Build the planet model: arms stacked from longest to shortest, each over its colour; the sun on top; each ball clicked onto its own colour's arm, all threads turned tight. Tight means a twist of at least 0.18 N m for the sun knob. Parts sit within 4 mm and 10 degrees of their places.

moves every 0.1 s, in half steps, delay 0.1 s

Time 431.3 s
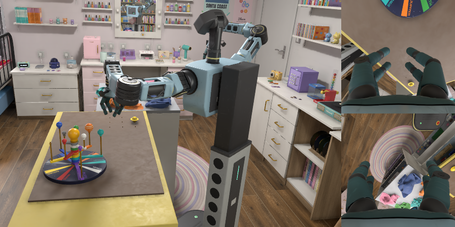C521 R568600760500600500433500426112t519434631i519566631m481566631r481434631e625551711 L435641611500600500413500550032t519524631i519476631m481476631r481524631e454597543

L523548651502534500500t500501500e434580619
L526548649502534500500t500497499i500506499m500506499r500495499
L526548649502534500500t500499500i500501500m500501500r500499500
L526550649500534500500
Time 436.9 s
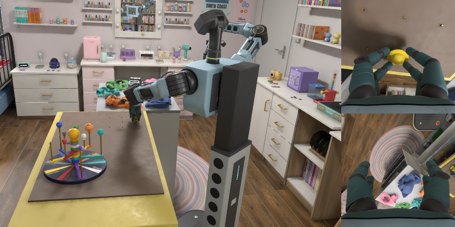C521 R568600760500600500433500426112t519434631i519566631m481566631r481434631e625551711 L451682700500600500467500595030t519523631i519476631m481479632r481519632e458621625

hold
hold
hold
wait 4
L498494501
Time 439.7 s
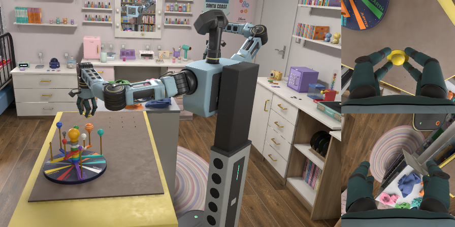C521 R568600760500600500433500426112t519434631i519566631m481566631r481434631e625552711 L396645613500600501422500563026t519521631i519478631m481480632r481519632e446602558

L449468361498456501500i500507498m500511496r500489496
L453470360498452501500i500508498m500512496r500488496
L456476359498448501500i500507498m500511496r500489496
L458484357498446500500i500508498m500512496r500488496
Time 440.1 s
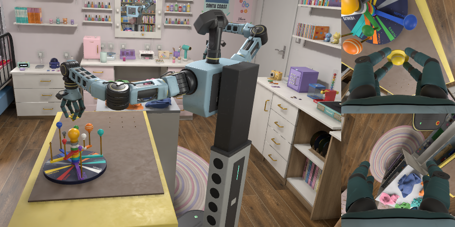C521 R568600760500600500433500426112t519434631i519566631m481566631r481434631e625552711 L388639588500600501408500538026t519521630i519478630m481480632r481519632e451598548

L461494356498442500500t500495498i500509497m500514495r500487495
L464504359500442500500t500494498i500510497r500486495
L469512364498442501500
L476514384498450501500
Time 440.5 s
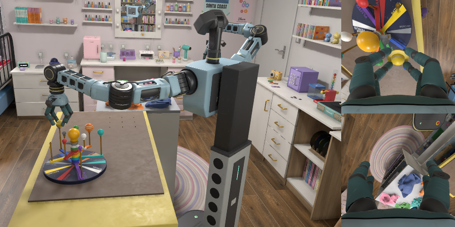C521 R568600760500600500433500426112t519434631i519566631m481566631r481434631e625552711 L381639562500600501400500504025t519520630i519479630m481480632r481519632e454596544

L485514415498460501500
L491510448498474500500
L496508476
L498504491498494500500t500497500i500506499m500511497r500490497
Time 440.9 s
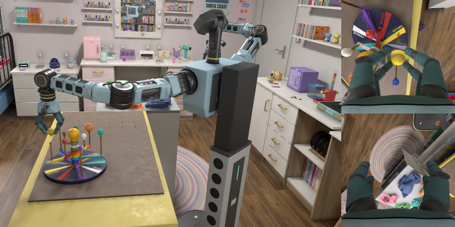C521 R568600760500600500433500426112t519434631i519566631m481566631r481434631e625552711 L379641550500600501401500485025t519520630i519479630m481480632r481519632e454596544

hold
hold
hold
hold
hold
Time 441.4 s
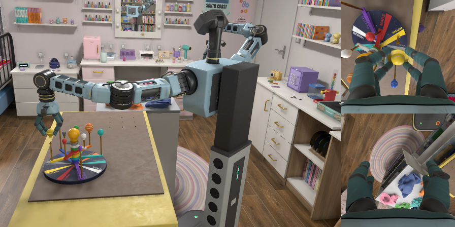C521 R568600760500600500433500426112t519434631i519566631m481566631r481434631e625552711 L378641549500600500401500484026t519521631i519478631m481480632r481520632e454596544

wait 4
L501498504
hold
hold
hold
L504504493
L505506481
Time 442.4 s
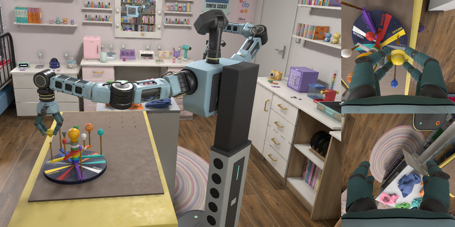C521 R568600760500600500433500426112t519434631i519566631m481566631r481434631e625552711 L378641549500600500401500484026t519521631i519478631m481480632r481520632e454596544

L507510473
L504512476498500501500
L503514486
L501514496
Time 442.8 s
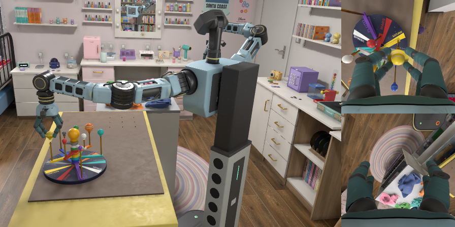C521 R568600760500600500433500426112t519434631i519566631m481566631r481434631e625552711 L379643545500600500401500484026t519521631i519478631m481480632r481520632e455595542

L501510502
hold
hold
Lt499495499i500508498m500512496r500488496
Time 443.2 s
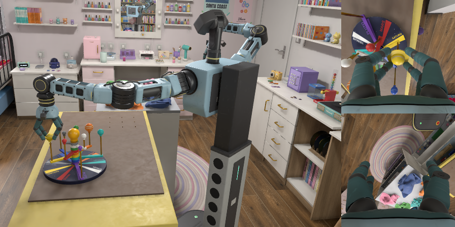C521 R568600760500600500433500426112t519434631i519566631m481566631r481434631e625552711 L379644544499600499401499484026t519521631i519479631m481480632r481520632e456595542

Lt499494498i500509497m500513495r500487495
Li500510497m500514495r500486495
L501496504
L500488506
L498484516t500496499i500507498m500512496r500488496
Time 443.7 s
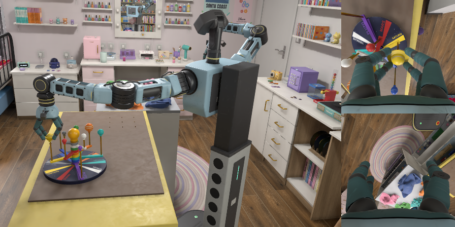C521 R568600760500600500433500426112t519434631i519566631m481566631r481434631e625552711 L379643544500600499401499484025t519520630i519479630m481480632r481520632e456595542

L497484526t500497499i500506498m500510496r500490496
L496488530
L497492526502500500500
L497496518r500490497
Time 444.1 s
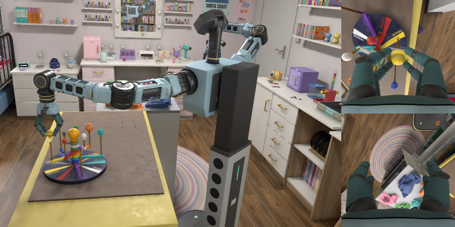C521 R568600760500600500433500426112t519434631i519566631m481566631r481434631e625552711 L379641548500600500401499484026t519521630i519479630m481480631r481520631e455595543

L499498512
hold
hold
hold
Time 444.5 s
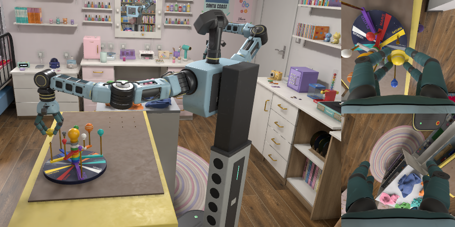C521 R568600760500600500433500426112t519434631i519566631m481566631r481434631e625552711 L379640549499600501401499484026t519521630i519479630m481480631r481520631e454595543

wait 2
L501504494
L503506486499500498500
L505510479
L505510479
